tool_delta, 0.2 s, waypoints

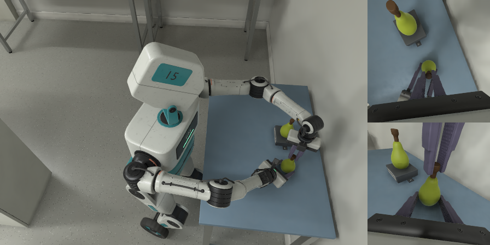R 474 1271 619, 68 56 48, 57 0 -82, 66. L 482 1167 625, 0 100 0, 91 0 -41, 19. Base. Camera 1294, -2 81 58, 100 3 0

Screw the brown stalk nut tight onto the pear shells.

R500500500500500500490 L500500500500500553481 B500500500
